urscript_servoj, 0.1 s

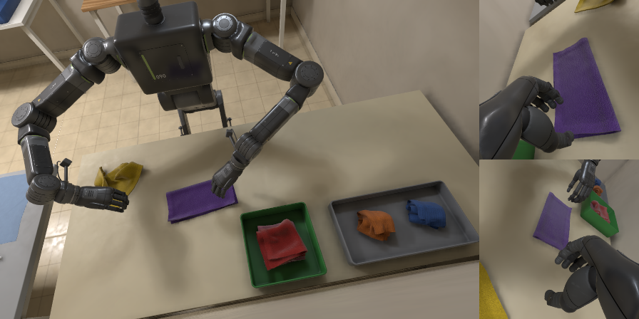R joints 63 58 -65 86 112 -73 -68, 460 -275 127, 0 3 -100, 6 100 3, 46, tips 15 16 124, 21 77 125, 4 78 125, -13 78 122, -28 80 109. L joints 69 51 -86 104 85 -43 -18, 444 125 78, 1 -3 -100, -40 92 -3, 48, tips 15 -15 125, 21 -78 125, 4 -79 125, -13 -79 122, -28 -81 110. Torso joints 325. Base. Camera 824 210 910, -50 -2 -87, 14 99 -10
servoj([1.1042, 1.0183, -1.1315, 1.4962, 1.9464, -1.2793, -1.1869]) # right
rq_move(132) # right
set_thumb([0.015, 0.016, 0.124]) # right
set_index([0.021, 0.077, 0.125]) # right
set_middle([0.004, 0.078, 0.125]) # right
set_ring([-0.013, 0.078, 0.122]) # right
set_little([-0.028, 0.080, 0.109]) # right
servoj([1.2090, 0.8830, -1.4997, 1.8158, 1.4774, -0.7584, -0.3093]) # left
rq_move(127) # left
set_thumb([0.015, -0.015, 0.125]) # left
set_index([0.021, -0.078, 0.125]) # left
set_middle([0.004, -0.079, 0.125]) # left
set_ring([-0.013, -0.079, 0.122]) # left
set_little([-0.028, -0.081, 0.110]) # left
set_torso([0.325])
set_base([0.000, 0.000, 0.0000])

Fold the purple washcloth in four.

servoj([1.1090, 1.0137, -1.1278, 1.4395, 1.9909, -1.3896, -1.3458]) # right
rq_move(131) # right
set_thumb([0.015, 0.017, 0.124]) # right
set_index([0.021, 0.076, 0.125]) # right
servoj([1.1868, 0.8759, -1.4912, 1.7866, 1.5589, -0.7598, -0.4568]) # left
rq_move(126) # left
set_little([-0.028, -0.081, 0.109]) # left
set_base([0.000, 0.000, -0.0001])
